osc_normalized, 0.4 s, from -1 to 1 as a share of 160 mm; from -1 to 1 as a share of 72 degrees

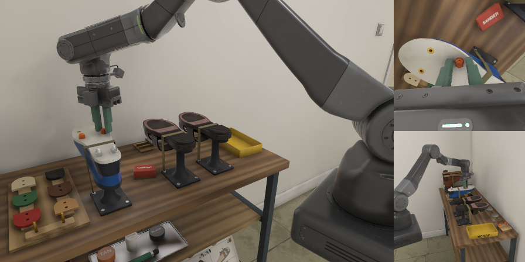R 692 261 174, 0 0 -100, -92 -40 0, 24. Base. Camera 7 589 452, 64 -67 -37, -72 -69 1

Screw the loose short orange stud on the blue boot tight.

[0.000, -0.002, -0.001, 0.001, 0.004, 0.598, 0.57, 0.000, 0.000, 0.000]
